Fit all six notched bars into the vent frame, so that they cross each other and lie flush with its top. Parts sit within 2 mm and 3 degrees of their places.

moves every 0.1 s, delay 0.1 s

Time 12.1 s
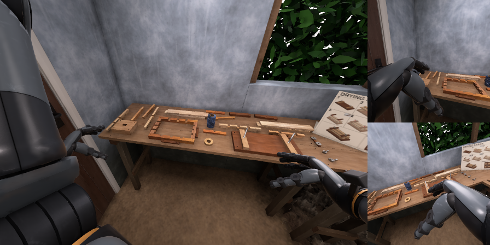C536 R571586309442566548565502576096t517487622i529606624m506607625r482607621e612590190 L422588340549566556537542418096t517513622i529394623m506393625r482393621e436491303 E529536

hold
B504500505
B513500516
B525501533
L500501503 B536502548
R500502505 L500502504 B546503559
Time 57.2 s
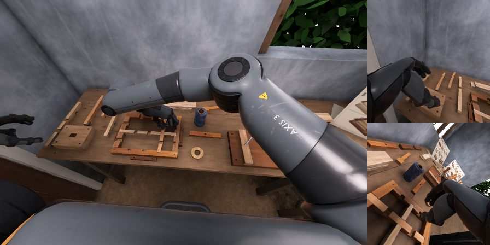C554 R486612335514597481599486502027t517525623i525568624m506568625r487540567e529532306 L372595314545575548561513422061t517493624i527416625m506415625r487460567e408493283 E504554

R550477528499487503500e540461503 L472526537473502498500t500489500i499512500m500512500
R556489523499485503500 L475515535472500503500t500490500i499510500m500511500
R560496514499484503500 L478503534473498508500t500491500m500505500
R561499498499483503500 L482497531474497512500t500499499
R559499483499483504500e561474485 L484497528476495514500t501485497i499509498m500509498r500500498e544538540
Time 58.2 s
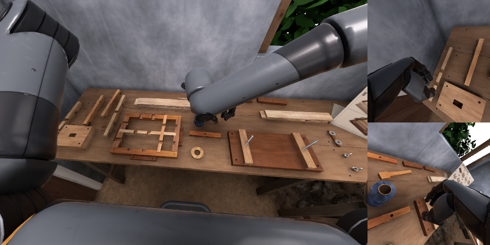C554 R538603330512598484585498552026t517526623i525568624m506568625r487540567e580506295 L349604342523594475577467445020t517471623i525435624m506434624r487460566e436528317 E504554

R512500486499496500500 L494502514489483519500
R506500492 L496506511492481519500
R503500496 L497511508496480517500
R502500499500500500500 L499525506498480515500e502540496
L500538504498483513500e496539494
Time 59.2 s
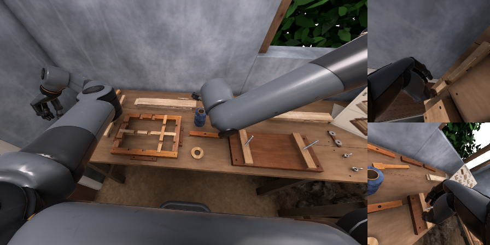C554 R545604322512598484581499558026t517526623i525568624m506568625r487540567e589505289 L345627349498591459600501496025t517474623i525432625m506432625r487460567e441568315 E504554

L500504500
hold
hold
hold
hold
Le499512496
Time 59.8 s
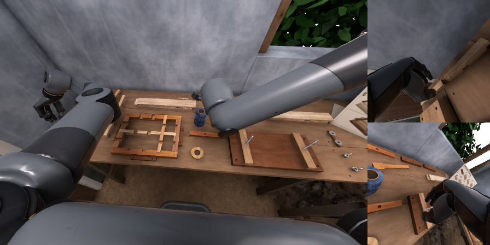C554 R545604322512598484581499558026t517526623i525568624m506568625r487540567e589505289 L344629349498591459600500496025t517474623i525432625m506432625r487460567e441568315 E504554

Le497521492
L501501499e496523491
Le495520491
Le493519491
L500500500e491518490
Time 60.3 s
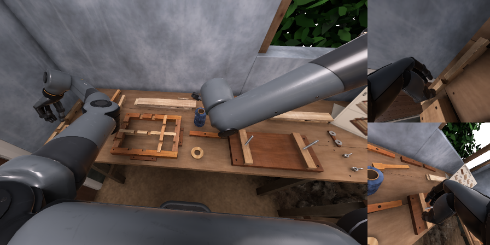C554 R545603322512598484581499558026t517526623i525568624m506568625r487540567e589505289 L344628349498591459600500496025t517474623i525432625m506432625r487460567e438579310 E504554

Le489518489
L500501500e488517488
Le488516488
L500500499e487515488
Le486514487
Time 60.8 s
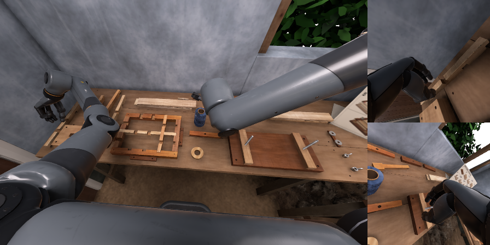C554 R545604322512598484581499558026t517526623i525568625m506568625r487540567e589505289 L344629349498591459600500495025t517474623i525432625m506432625r487460567e432589304 E504554

Le484512487
L500500499e483511487
Le482510486
Le481507487
L499500499500499499500e480505487
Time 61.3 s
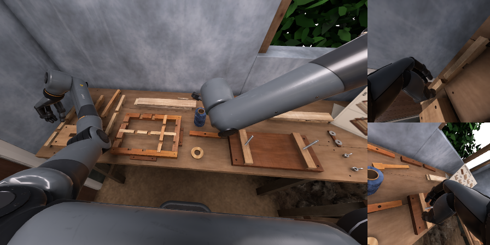C554 R545603322512598484581499558026t517526623i525568625m506568625r487540567e589505289 L344628349497591459600501495025t517474623i525432625m506432625r487460567e425594298 E504554

Le480503487
L500500499
L500500500
hold
hold
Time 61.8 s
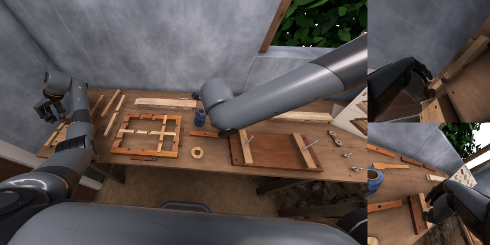C554 R545603322512598484581499558026t517526623i525568624m506568625r487540567e589505289 L344629349498591459600500496025t517474623i525432625m506432625r487460567e418595293 E504554

hold
L499503503500501500500
L498508506500502500500
L498514506500502500500
L499517503
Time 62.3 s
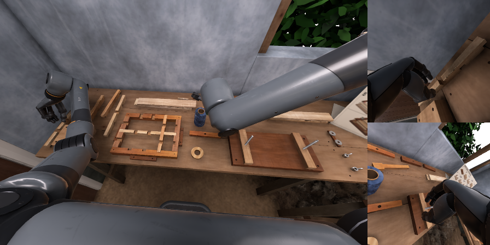C554 R545604322512598484581499558026t517526623i525568624m506568625r487540567e589505289 L344632351498591459600500494025t517474623i525432625m506432625r487460567e418594294 E504554

L500517501
L500515500
L500510500
L500505500
hold
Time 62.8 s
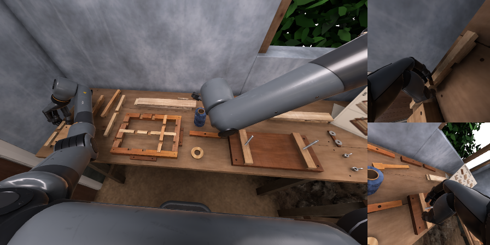C554 R545604322512598484581499558026t517526623i525568624m506568625r487540567e589505289 L344639351498591459600500494025t517474623i525432625m506432625r487460567e418594294 E504554

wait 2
L500500499t500495500i499506500m500505500
L500501499
Lt500495500i499506500m500506500
Lt500496500i499506500m500505500
Lt500496500i499506500m500506500
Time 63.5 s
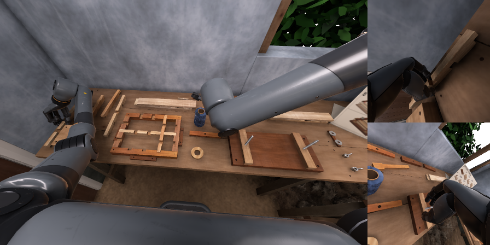C554 R545604322512598484581499558026t517526623i525568624m506568625r487540567e589505289 L344639351498591459600500494015t517469623i525438625m506437625r487460567e418594294 E504554

Lt501497499i500503499m500502499
L500500500500499500500t501490497i500505498m500504498r500500498
L500499500t502483494i499508496m500506496r500500497
L500494500t502482494m500507496r500500497
L500488500500501500500t502482494i499510496m500509496r500500497
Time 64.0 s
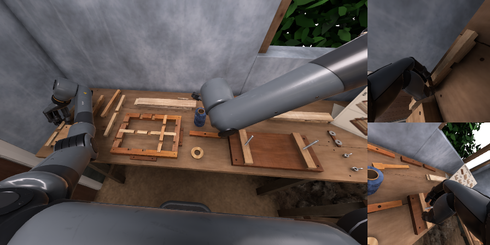C554 R545604322512598484581499558026t517526623i525568625m506568625r487540567e589505289 L344639351498591459600500495011t517468623i525440625m506440625r487460565e418594294 E504554

L502479501500502500500r500500497
L506471504500503501500r500500497
L521471514500508500500m500508497r500500497
L537475524500514500500
L547482530500518500500r500499497
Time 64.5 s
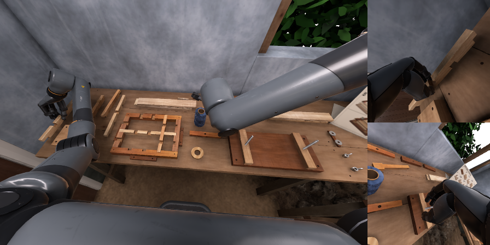C554 R545603322512598484581499558026t517526623i525568624m506568625r487540567e589505289 L350626356494591460599500485011t517467623i525440625m506440624r487460560e422596294 E504554

L550489530500519500500
L551494528500520500500
L553496526500520500500r500499499e519510496
L554498522500521500500
L556499518500522500500e515512490
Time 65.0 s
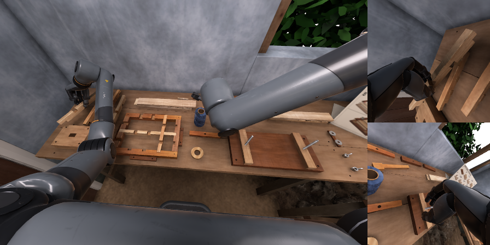C554 R545603322512598484581499558026t517526623i525568624m506568625r487540567e589505289 L374622370480591464588501453011t517467623i525440625m506440624r487459557e431600293 E504554

L557499512500522500500e507514485
L558500505500523499500e501515481
L558500497500523499500e497516477
L558500490500523499500e498516475
L556501483499523499500e495516473
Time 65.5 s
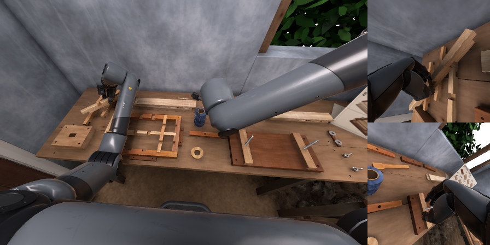C554 R545603322512598484581499558026t517526623i525568625m506568625r487540567e589505289 L405621375467591476561501421011t517467623i525440625m506440624r487458557e435608284 E504554

L555501477499522499500e495515472
L553501473499521499500e499514470
L551502470500520499500e501513470
L549503467500519500500e497511470
L546504466499519500500e497509470
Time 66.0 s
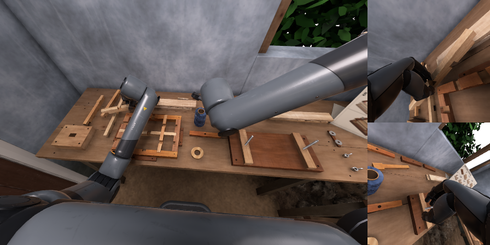C554 R545603322512598484581500558026t517526623i525568624m506568625r487540567e589505289 L437622362460591493520501402011t517467623i525440625m506440624r487458557e433617265 E504554

L539506470499516499500e499507474
L531509475499513499500
L519510484499508500500
L510509492500504500500
L504507497
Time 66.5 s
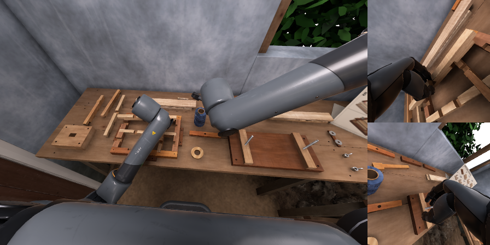C554 R545603322512598484581499558026t517526623i525568624m506568625r487540567e589505289 L454625349459591502495501400011t517467623i525440625m506440624r487458557e432620255 E504554

L501504499
L500502500499500499500
hold
L499500500500500500500
hold
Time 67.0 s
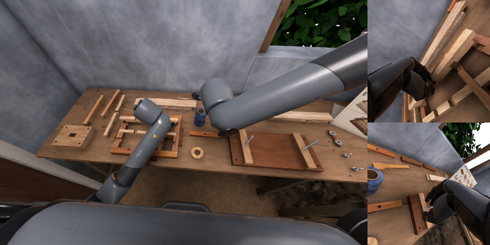C554 R545603322512598484581499558026t517526623i525568624m506568625r487540567e589505289 L454627349460591502495500400011t517467623i525440625m506440624r487458557e432620254 E504554

hold
hold
L497506499499502500500
L495512498498503500500
L496511498499502500500
L498507499
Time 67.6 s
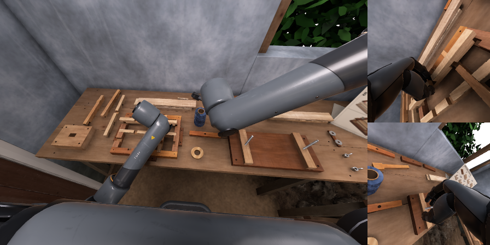C554 R545603322512598484581499558026t517526623i525568624m506568625r487540567e589505289 L453631348460591502492499400011t517467623i525440625m506440624r487458557e431620252 E504554

L500507500
L500508500
L500508500
L500507500
L501505500
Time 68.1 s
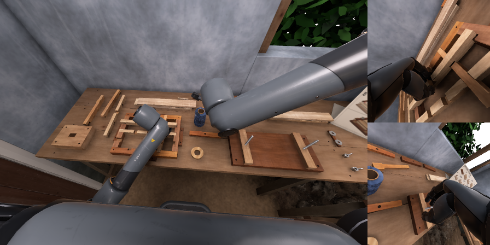C554 R545603322512598484581499558026t517526623i525568624m506568625r487540567e589505289 L453635348459591502492499400011t517467623i525440625m506440624r487458557e430620250 E504554

L501504500
L501503500
L499502501
L498502500
L498502499
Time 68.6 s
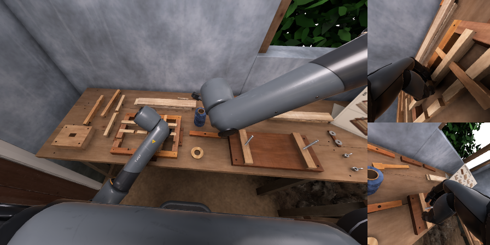C554 R545603322512598484581499558026t517526623i525568624m506568625r487540567e589505289 L453637349460591502492499400011t517468623i525440625m506440624r487458557e430620250 E504554

L499502498
L500502498
L501503499
L502503500
L501503500
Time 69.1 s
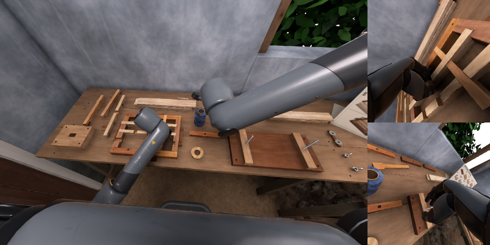C554 R545603322512598484581499558026t517526623i525568624m506568625r487540567e589505289 L453638348459591502492499400011t517467623i525440625m506440625r487458557e430620249 E504554

L500503500
L499502500
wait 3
Lt501491498i500505499m500504499
Lt500499500i500501500m500501500
Lt500501500i500499500m500499500
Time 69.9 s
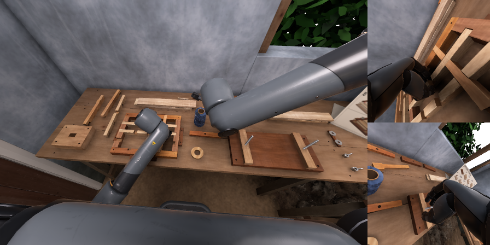C554 R545603322512598484581499558026t517526623i525568625m506568625r487540567e589505289 L453639348460591502492499400012t517468623i525440625m506440625r487458557e430620249 E504554

Lt500501500i500499500m500498500
Lt500502500i500498500m500498500
Lt500502500i500497500m500497500
L500500500500499500500t500505500i501494500m500494500r500501504
L500498500t500504500r500501505
L500489500500500500500i500496500m500495500r500501505
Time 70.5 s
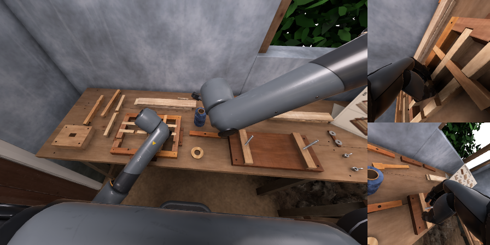C554 R545603322512598484581499558026t517526623i525568625m506568625r487540567e589505289 L453639348459591502493499400023t516474624i525433625m506435625r487459560e430620249 E504554

L499479502m500496500r500501506
L494470510500495499500m500499500
L487467521500489498500r500500503
L476472535500481498500e507490546
L467481546500475497500r500500501e504484553
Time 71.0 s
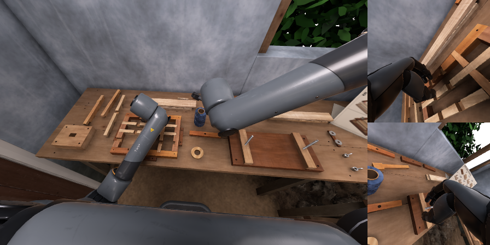C554 R545603323512598484581499558026t517526623i525568624m506568625r487540567e589505290 L447625357462592496509499400026t516475624i525432625m506431625r487460566e433618263 E504554

L462489548501472496500e506482550
L459494545502470496500e507480545
L456496540503470497500
L453498534503471498500
L449500527504470498500
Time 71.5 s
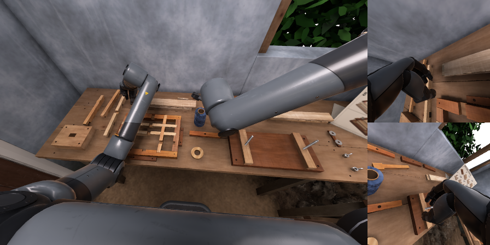C554 R545603322512598484581499558026t517526623i525568624m506568625r487540567e589505289 L424621379476595480560498420026t516475624i525432625m506431625r487460567e436606287 E504554

L446500521504470498500
L443500514504471498500
L440500509505471499500
L438502503505470499500
L437503498505471500500
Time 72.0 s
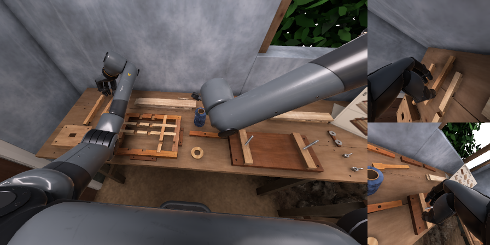C554 R545603322512598484581499558026t517526623i525568625m506568625r487540567e589505289 L395622386493597477593499465026t516475624i525432625m506431625r487460567e432592301 E504554

L445506496504475500500
L456509495504480501500
L472511496503488501500
L485511498501494501500
L493508499
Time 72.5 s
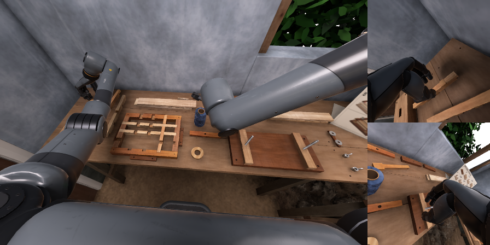C554 R545603322512598484581499558026t517526623i525568624m506568625r487540567e589505289 L375626385500598480600499495026t516475624i525432625m506431625r487460567e427582307 E504554

L498505500
hold
hold
hold
L501509499
L501518499501501500500
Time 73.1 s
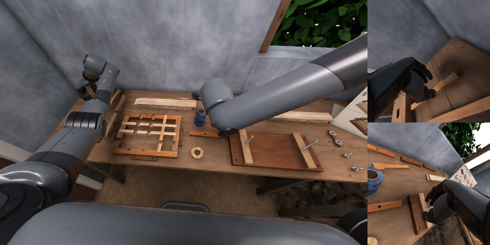C554 R545603322512598484581499558026t517526623i525568624m506568625r487540567e589505289 L375629385499598481600500495026t516475624i525432625m506431625r487460567e427582307 E504554

L500522499
L500520500
L500513500
L500506500
hold
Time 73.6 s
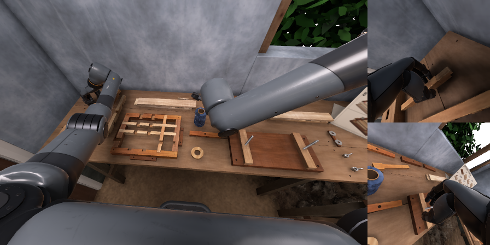C554 R545603322512598484581499558026t517526623i525568624m506568625r487540567e589505289 L375638384499598481600500495026t516475624i525432625m506431625r487460567e428583306 E504554

hold
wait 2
Lt500495500i499506500m500505500
L500500500
Lt500495500i499506500m500506500
Lt500496500i499506500m500506500
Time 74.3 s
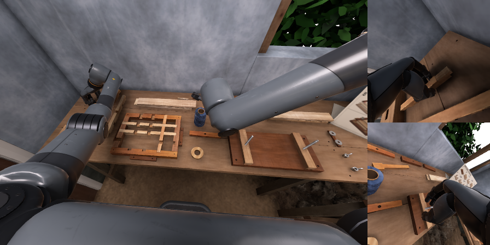C554 R545603322512598484581499558026t517526623i525568624m506568625r487540567e589505289 L375638385499598481600500495016t516470624i525438625m506437625r487460567e428583306 E504554

Lt500496500i499506500m500506500
Lt500500499i500502499m500501499
L500500500t501492498i500504498m500503498r500500499
L500499500t502485495i500506497m500506497r500500497
L500494500t502481494i499509497m500508497
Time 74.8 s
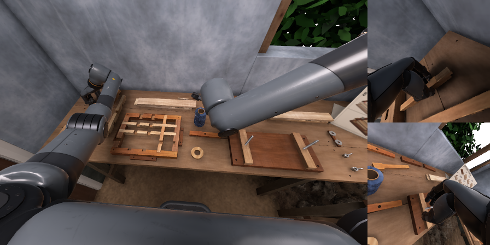C554 R545603322512598484581499558026t517526623i525568624m506568625r487540567e589505289 L375638385499598481600500495012t516469623i525441625m506440624r487460566e428583306 E504554

L500488500r500500497
L502478500500502500500m500508496r500500497
L507470500500506500500r500500497
L520472500500515500500r500500497
L533478501499524500500
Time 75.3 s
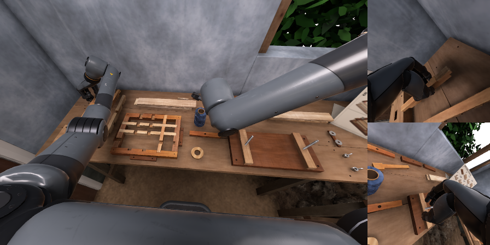C554 R545603322512598484581499558026t517526623i525568625m506568625r487540567e589505289 L379626385497598482599500483011t516468623i525441625m506440624r487460561e427588302 E504554

L539486501499529500500r500499497
L539491500499530500500e501525477
L538495499499530500500
L536496499500529499500r500499499
L535498497500530499500
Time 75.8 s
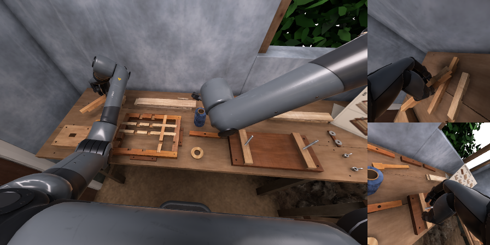C554 R545604322512598484581499558026t517526623i525568624m506568625r487540567e589505289 L399621385487598486575500434011t516468623i525441625m506440624r487459558e428602291 E504554

L533498495500529500500
L532499493499529500500
L531500492499530499500
L528501490500529499500
L526500488500529499500
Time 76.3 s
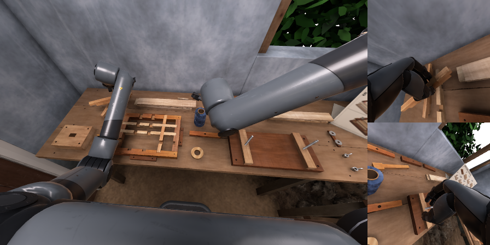C554 R545604322512598484581500558026t517526623i525568624m506568625r487540567e589505289 L415620381482598495528501404011t516468623i525441625m506440624r487458557e427609279 E504554

L525500486499529500500
L523501484499529500500
L521501481500530499500
L518500479500530499500
L515500476499529499500
